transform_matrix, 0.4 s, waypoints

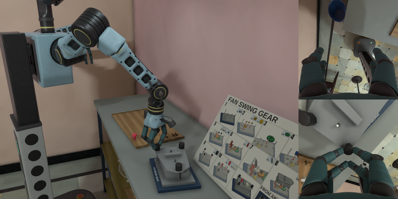R 258 -552 95, -2 9 -100, -97 -23 0, 16, tips 18 -16 130, 19 17 131, -19 5 127, -19 -5 127. L 342 333 298, 0 0 -100, 0 -100 0, 112, tips 19 66 131, 19 -66 131, -19 -66 131, -19 66 131. Base. Camera -240 -1246 555, 54 78 -31, 82 -57 -1
right matrix: 0.234 -0.972 -0.021 0.258 -0.968 -0.235 0.087 -0.552 -0.090 0.000 -0.996 0.095; gripper: 0.016; thumb: 0.018 -0.016 0.130; index: 0.019 0.017 0.131; middle: -0.019 0.005 0.127; ring: -0.019 -0.005 0.127
left matrix: 1.000 0.000 -0.002 0.342 0.000 -1.000 0.000 0.333 -0.002 0.000 -1.000 0.298; gripper: 0.112; thumb: 0.019 0.066 0.131; index: 0.019 -0.066 0.131; middle: -0.019 -0.066 0.131; ring: -0.019 0.066 0.131
base: 0.000 0.000 0.000

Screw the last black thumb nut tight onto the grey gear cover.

right matrix: 0.289 -0.957 -0.027 0.257 -0.953 -0.290 0.088 -0.552 -0.092 0.000 -0.996 0.095; gripper: 0.018; thumb: 0.018 -0.018 0.130; index: 0.019 0.019 0.131; middle: -0.019 0.007 0.127; ring: -0.019 -0.008 0.127
left matrix: 1.000 0.000 -0.002 0.342 0.000 -1.000 -0.001 0.334 -0.002 0.001 -1.000 0.298
